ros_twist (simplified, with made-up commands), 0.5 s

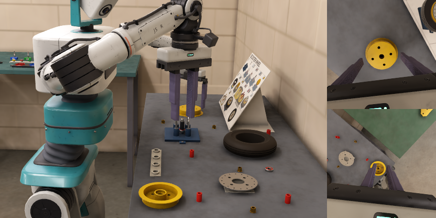R 386 -334 1151, 1 0 -100, -82 -57 0, 34. L 403 607 898, 0 0 -100, 89 -45 0, 128. Base. Camera 401 -1363 1486, -6 95 -30, 100 7 2

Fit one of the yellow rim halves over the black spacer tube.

right_twist: {linear: {x: 0.000, y: 0.000, z: 0.000}, angular: {x: 0.00, y: 0.00, z: 0.00}}
right_gripper: {position: 0.034}
left_twist: {linear: {x: 0.004, y: 0.003, z: -0.036}, angular: {x: 0.00, y: 0.00, z: 0.00}}
left_gripper: {position: 0.128}
cmd_vel: {linear: {x: 0.000, y: 0.000}, angular: {z: 0.000}}
